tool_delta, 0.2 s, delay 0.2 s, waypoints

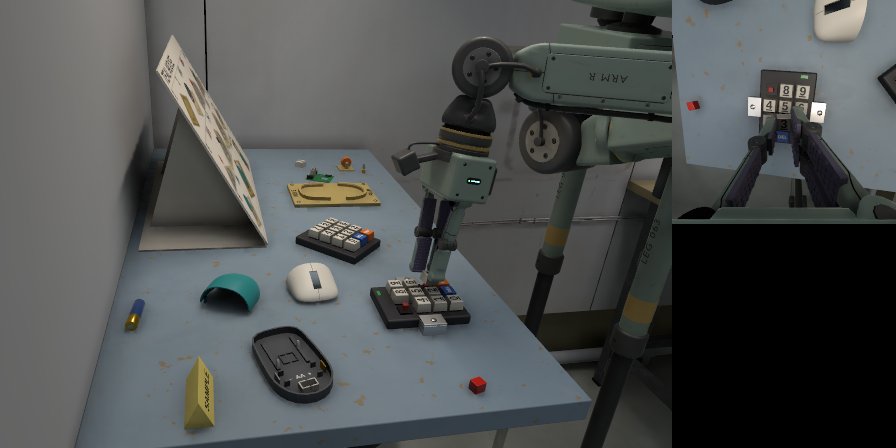R 149 329 629, -12 98 -13, -28 10 96, 16. Base. Camera 396, 3 41 91, 100 -7 0

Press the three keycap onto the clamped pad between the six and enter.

R495519508489484507492 B500500500
